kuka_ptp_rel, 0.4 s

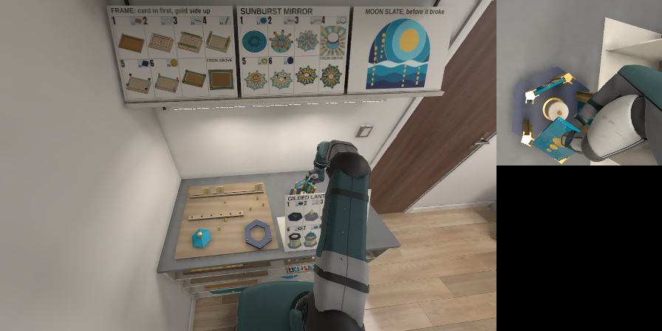R joints 17 55 68 61 102, 667 -159 1005, 25 54 -80, -42 -69 -59, 0, tips 16 39 124, 16 54 125, 6 45 66. Torso joints 748. Base. Camera 23 174 1706, 74 1 -68, 1 -100 0

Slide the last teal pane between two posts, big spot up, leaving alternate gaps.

PTP_REL {A1 0.02, A2 -3.40, A3 7.56, A4 -9.20, A5 -0.03}
GRIP(0.4)
